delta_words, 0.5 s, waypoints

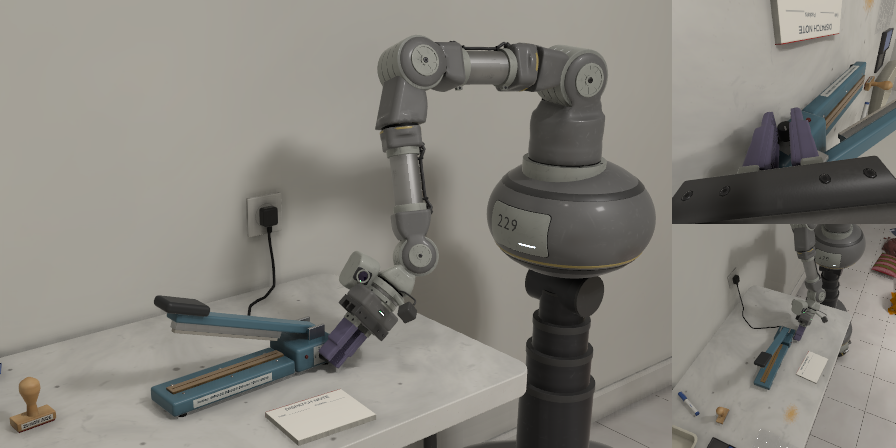R -9 674 1406, -65 67 -36, -52 -73 -44, 18. Camera 706, 0 30 95, 100 0 0

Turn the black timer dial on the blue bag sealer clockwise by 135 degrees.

R down 1 away 2 tipnear 7 tipleft 7 close 17
